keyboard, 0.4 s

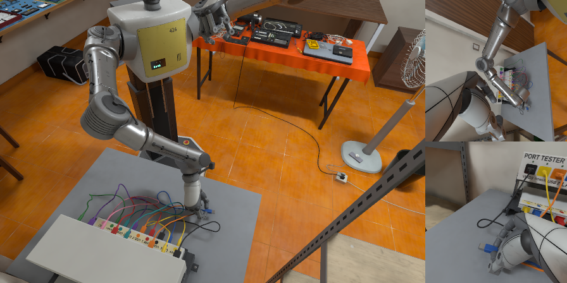R 13 892 400, 43 90 -7, -24 4 -97, 0, tips 18 39 122, 20 63 124, 7 48 68, -11 47 60. L 38 356 722, 31 86 -40, 87 -8 50, 16, tips 16 -28 122, 18 -74 124, 7 -47 80, -11 -44 71. Base. Camera 923, 3 76 65, 100 -4 0

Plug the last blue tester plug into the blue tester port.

R> d10 r13 w45 x1 L> x1
